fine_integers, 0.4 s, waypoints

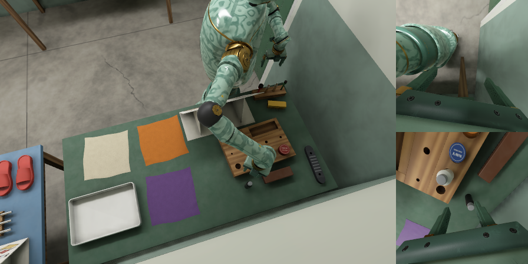R 275 -604 942, -1 -8 -100, 99 -16 0, 56. L 255 154 847, 0 0 -100, 93 36 0, 110. Base. Camera 106 -910 2000, -12 37 -92, 95 31 0
27506,-60418,94214,23496,19993,-965,5602,25508,15356,84682,-17792,-25875,15,11000,0,0,0

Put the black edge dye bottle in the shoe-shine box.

28986,-64555,90547,26420,17132,62,5902,25524,15361,84669,-17788,-25870,13,11000,6,-8,-1
